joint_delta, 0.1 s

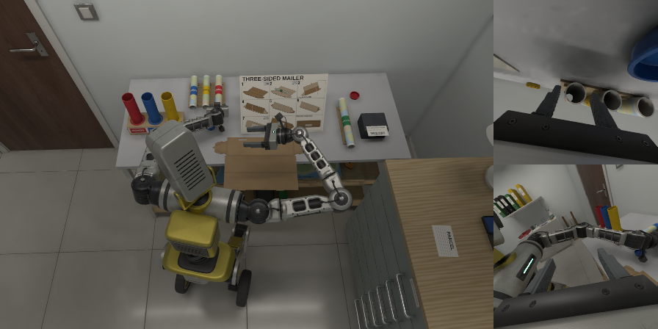R joints 111 75 -96 118 -10 56 -55, 339 -123 326, -9 97 -21, 97 4 -24, 80. L joints 74 15 -88 64 21 -64 -97, 692 112 32, 79 20 -57, -24 97 1, 55. Torso joints 288. Base. Camera -441 -284 1508, 48 10 -87, 20 -98 0

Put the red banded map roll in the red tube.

L495494499482497514500500 B500500500
